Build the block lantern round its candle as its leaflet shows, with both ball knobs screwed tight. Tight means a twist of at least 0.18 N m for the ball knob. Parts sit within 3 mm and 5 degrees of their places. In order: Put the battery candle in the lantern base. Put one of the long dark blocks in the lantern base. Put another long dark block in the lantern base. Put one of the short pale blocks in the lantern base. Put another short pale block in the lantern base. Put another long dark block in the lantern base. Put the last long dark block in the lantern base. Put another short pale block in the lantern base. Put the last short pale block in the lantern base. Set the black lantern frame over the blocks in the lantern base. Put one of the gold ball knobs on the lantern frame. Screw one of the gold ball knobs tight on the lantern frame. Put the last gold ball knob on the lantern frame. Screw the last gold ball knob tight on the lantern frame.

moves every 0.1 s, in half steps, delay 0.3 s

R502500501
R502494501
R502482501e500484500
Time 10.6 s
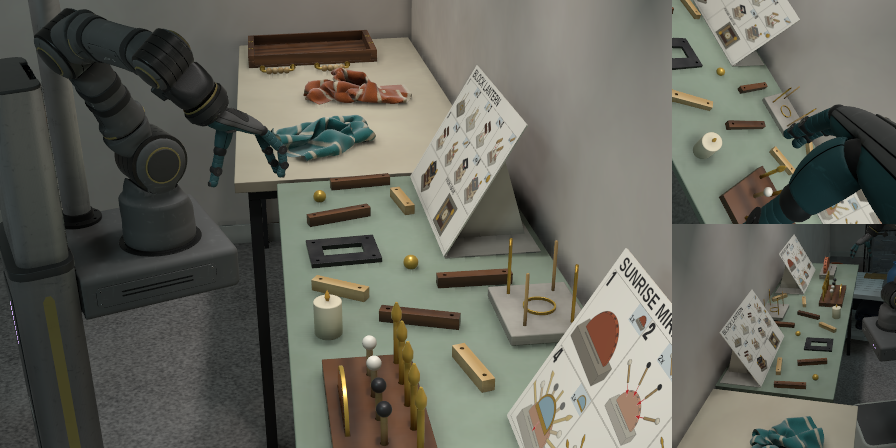C525 R461626569500600500591500541081t513490603i518589604m503590605e391587617

R503470500e500470500
R504468501e500464500
R503478500e500474500
R502490501
hold
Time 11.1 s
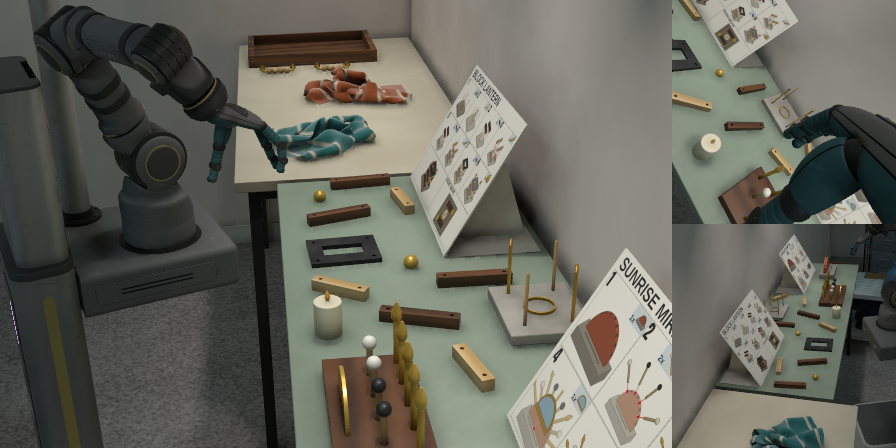C525 R461623569500600500591500541081t513490603i518589604m503590605e391585617

hold
R506506505500508500500t500501501i500499501m500498500
R511514509500520500500t500507501i500493501m500493500
R519528515500540500500t500511501i500488501m500488500
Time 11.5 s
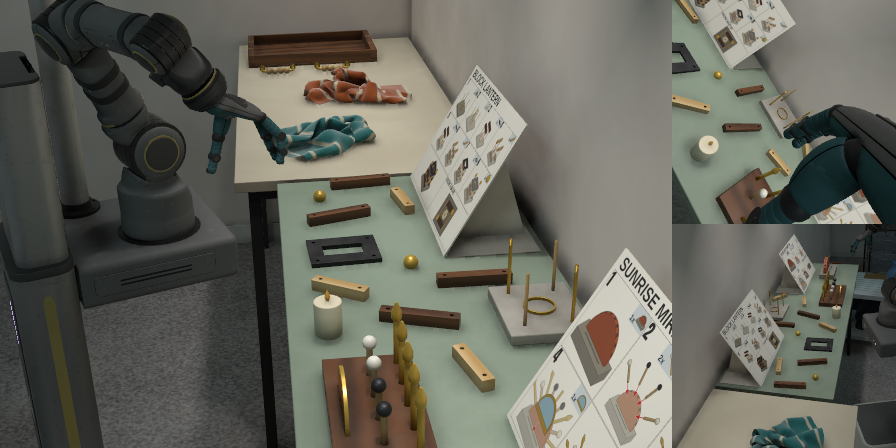C525 R461620569500600500591500541081t513490603i518589604m503590605e391582617

R525542520500560500500t500507501m500490500
R531556525500578500500t500505500m500495500
R534566531500592500500t500503500m500498500
R537572533499598502500t500507500i500499500m500498500
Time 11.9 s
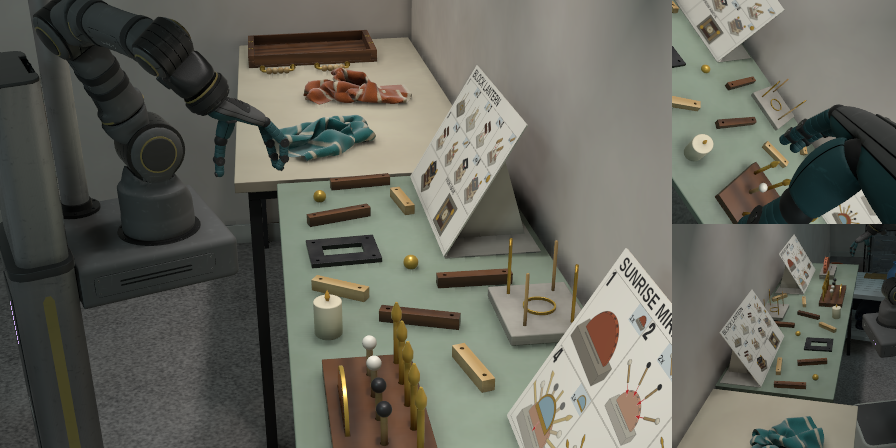C525 R463623571500600500596500527069t513498604i518578607m503581605e391581621

R539574534499600502500t500501500i500501500m500499500
R539574534498600499500i500501500
R539572534498600499500
R539572534498598499500
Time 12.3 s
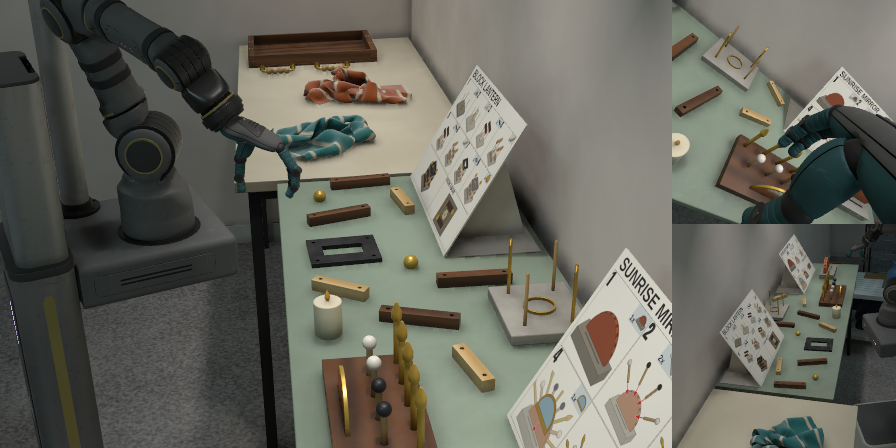C525 R468635576499600500597501474060t513503605i518576606m503577605e390578635

R539572534500596500500
R540572533500598497500i500499500
R540572533500600497500
R540572533498602499500
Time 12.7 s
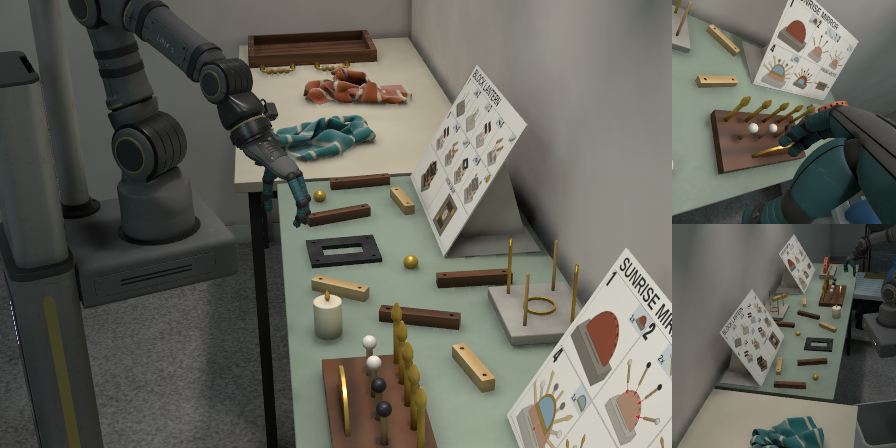C525 R474647581499600500565501424062t513502605i518577606m503577605e398575647

R542572534498602499500
R542570534497600497500
R540572533497600497500
R536574529498590499500
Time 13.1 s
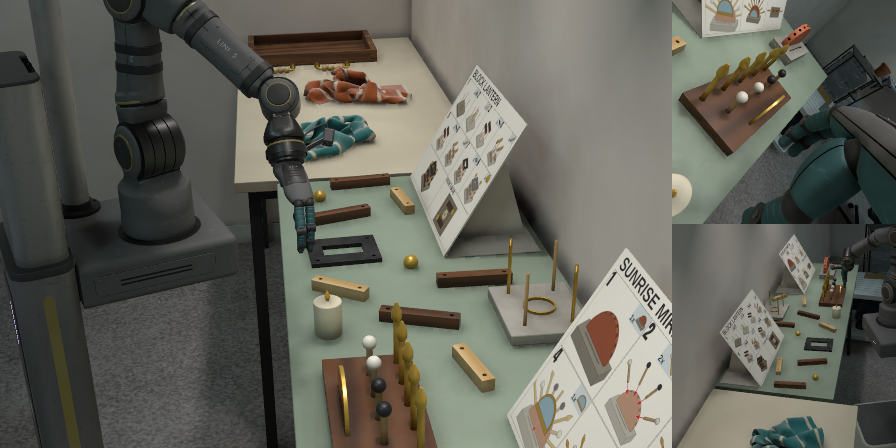C525 R481660587499600501512501401062t513502605i518576605m503577605e413574645

R528576526498578499500
R517568517500552500500
R508554509
R503532503500508500500
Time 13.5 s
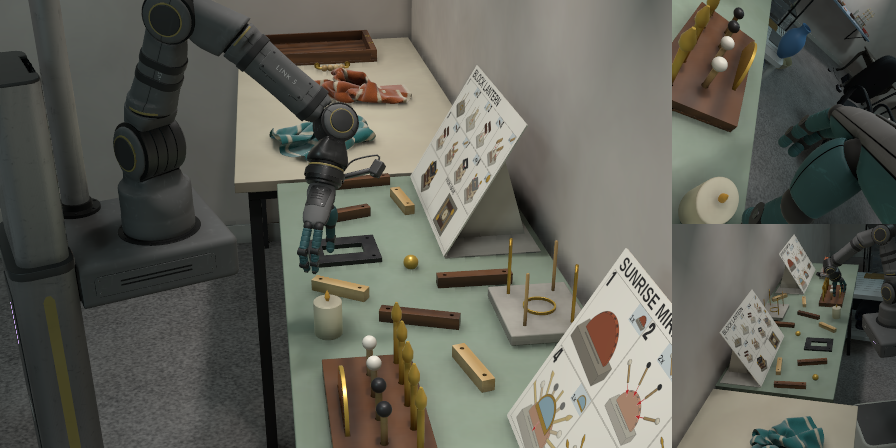C525 R487671592500600500462500408062t513502605i518576606m503577605e432578628

hold
R502504501
hold
hold
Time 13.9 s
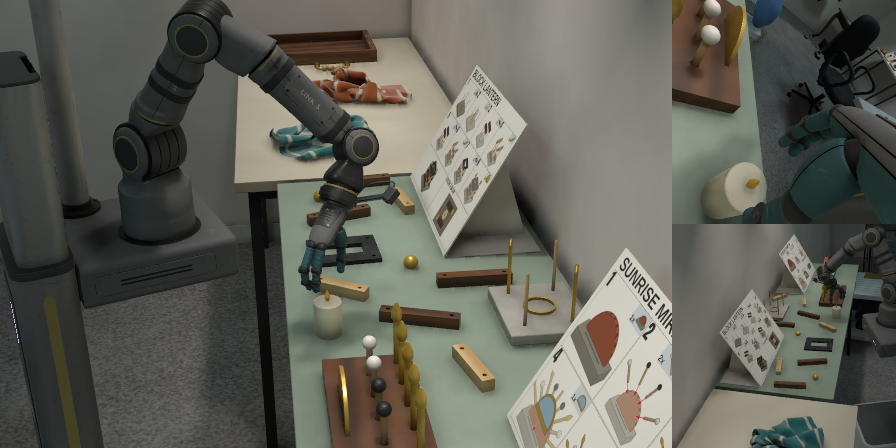C525 R489682594500600500442500419062t513502605i518576606m503577605e442584622

R498514499
R497532497
R497552497
R498562499
R500558500
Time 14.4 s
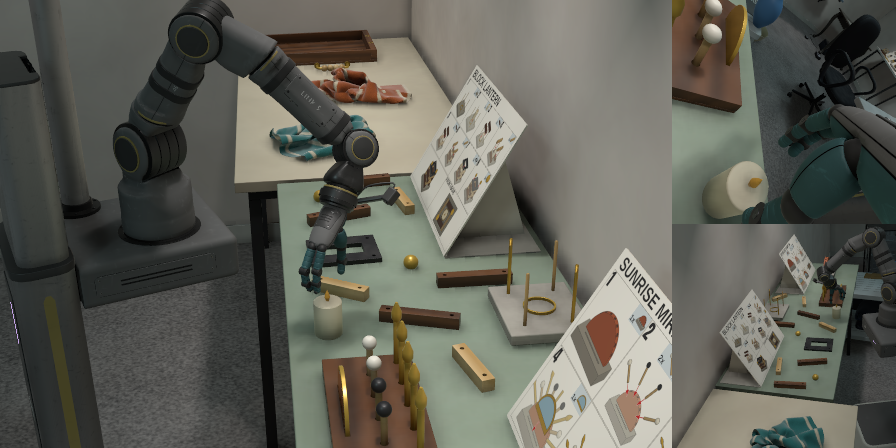C525 R489682594500600500442500419062t513502605i518576606m503577605e443585622

R500550500
R500530500
hold
hold
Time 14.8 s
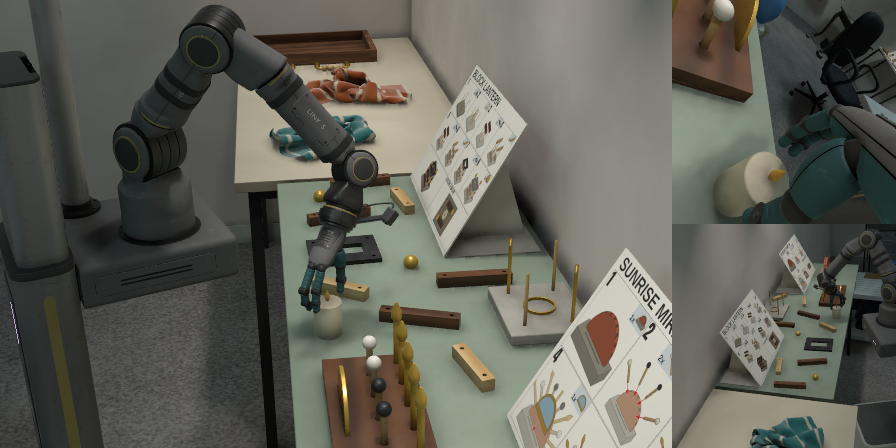C525 R488692594500600500442500419062t513502605i518576606m503577605e447588619

Rt500502500i500498500m500497500
Rt500508500i500492500m500492500
Rt500512500i500489500m500488500
Rt500511500i500489500m500488500
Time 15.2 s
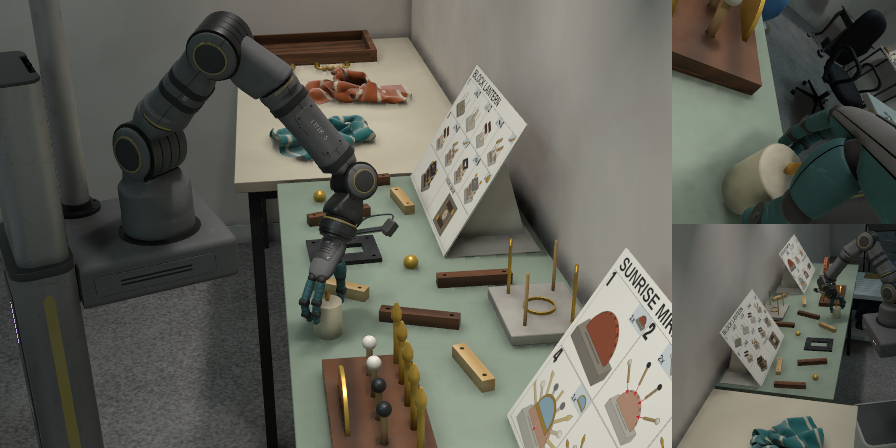C525 R488696594500600500442500419062t513502605i518576606m503577605e449590618

Rt500501500i500499500m500499500
Rt500508499i500496499m500499499
Rt501517497i500491498m500497498
Rt501520496i499488498m500494498
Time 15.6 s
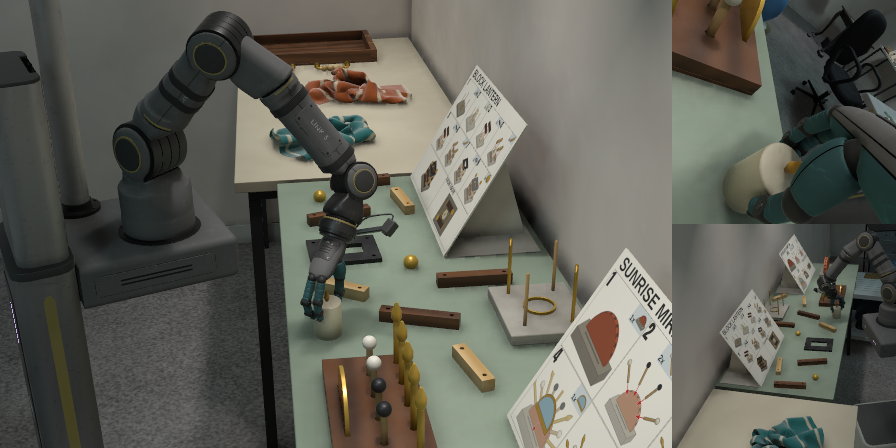C525 R488696594500600500442500419044t513510605i518567606m503566606e449590618

hold
R500490500t502520496i499485498m500491499
R500480500
R500460500
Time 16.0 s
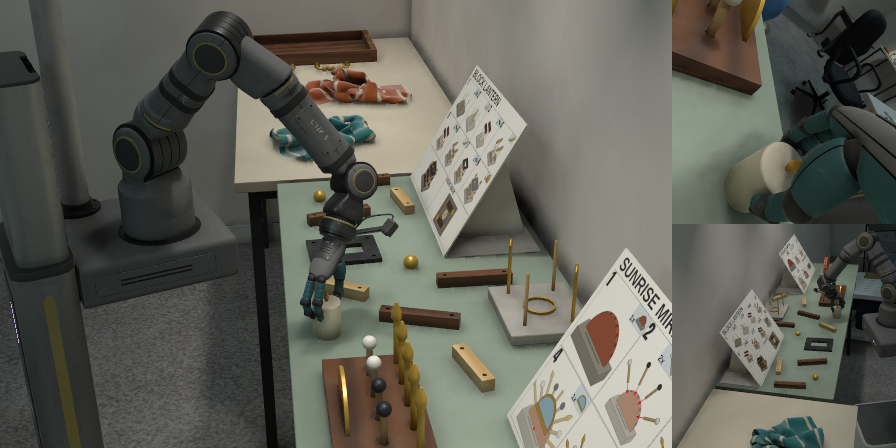C525 R488696594500600500442500419041t513513604i518567605m503567605e449590618

R502448501
R502448501
R502460501
R500478500
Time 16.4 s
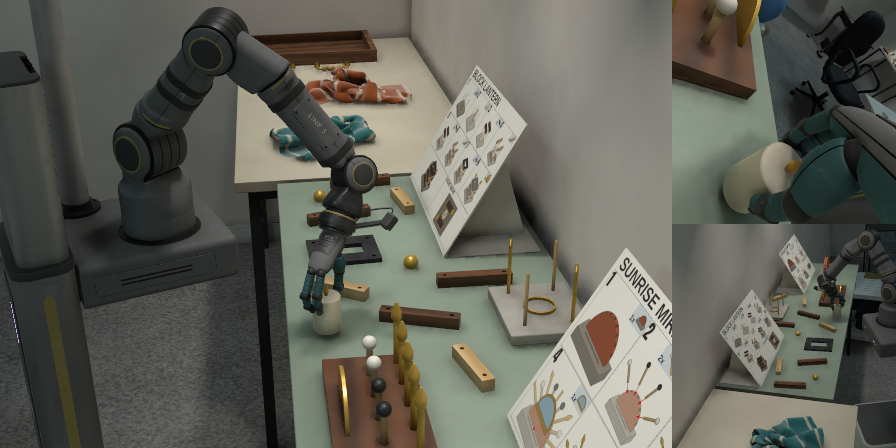C525 R488692594500600500442500419041t513512604i518566605m503566605e448589619

hold
hold
hold
R507494511500494500500t500521496m501492498e497498497
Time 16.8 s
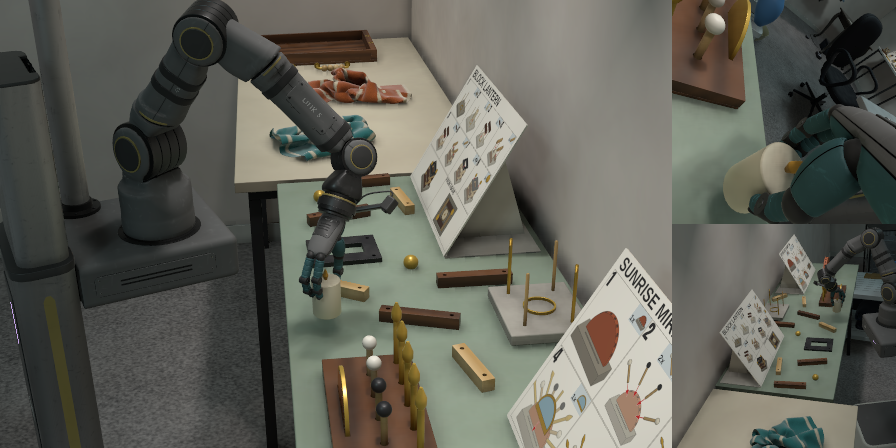C525 R488685594500600500442500419041t513512604i518566605m503566605e444585622

R513488521500484500500
R527478543500468500500
R537470562500452500500
R554460586500432500500
R563452600500420500500
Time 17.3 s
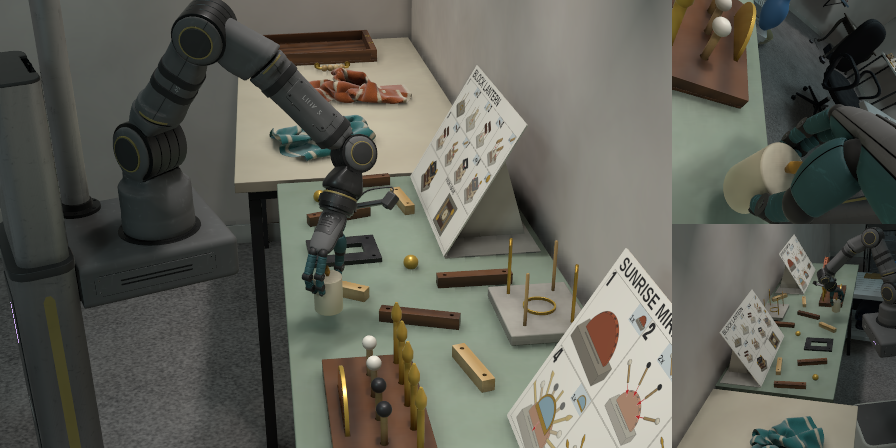C525 R489684596500600500446500416041t512512604i518566605m503566605e444585622

R568448610500412500500
R570446614500410500500
R568446615500410500500
R568446613500412500500e477488522
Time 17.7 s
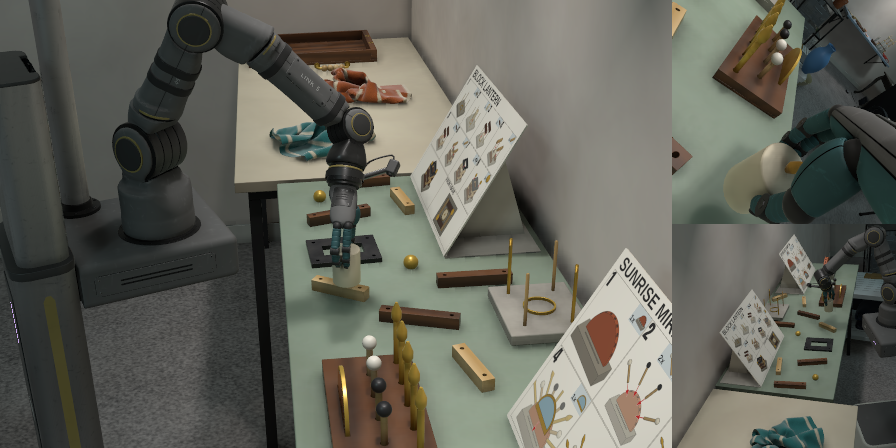C525 R498677610500600500484500401041t512512604i518566605m503566605e441581628

R563450603501420498500
R556456587501430498500
R540468564501448498500
R527480543500466500500
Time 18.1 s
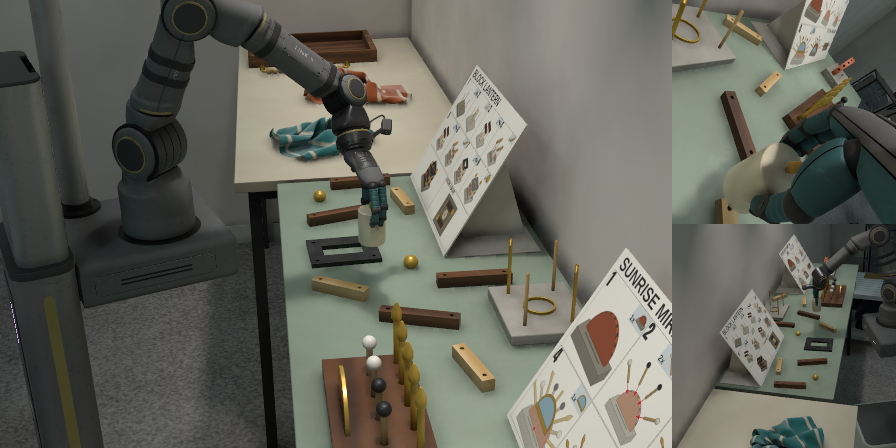C525 R510668630500600499536500407041t512512604i518566605m503566605e436578634

R513490521500482500500
R508494509
Rt503521496
hold
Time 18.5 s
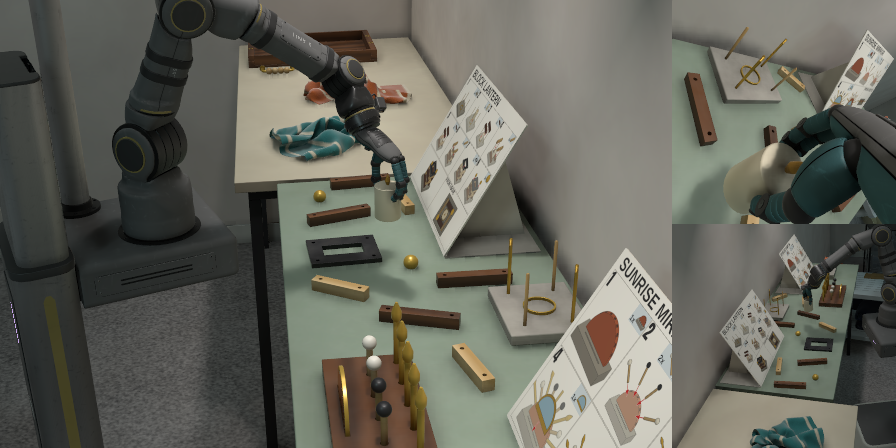C525 R517663641500600499562499422041t512512604i518566605m503566605e434578636

hold
B500499499
B502493491
B506481475
